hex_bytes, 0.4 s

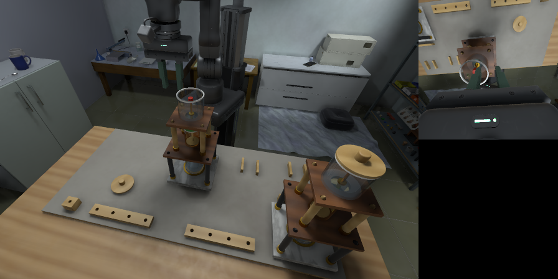R -98 247 498, 0 100 0, -98 0 20, 32. Base. Camera 655, 1 67 74, 100 -2 0

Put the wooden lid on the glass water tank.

9BDB3AAD1808800801B5D800800800
